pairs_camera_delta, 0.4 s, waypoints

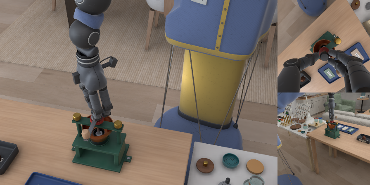R -132 48 1002, 1 74 67, 53 57 -63, 27, tips 0 -26 176, 15 24 177, -15 24 177. Camera 925, 0 -74 -67

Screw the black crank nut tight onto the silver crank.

position x=-2 y=+1 z=-1 rotation rx=-0.7 ry=-33.6 rz=-30.3 grip=+1 thumb thumb_x=+0 thumb_y=+1 thumb_z=+0 index index_x=+0 index_y=+1 index_z=+1 middle middle_x=+0 middle_y=+1 middle_z=+1
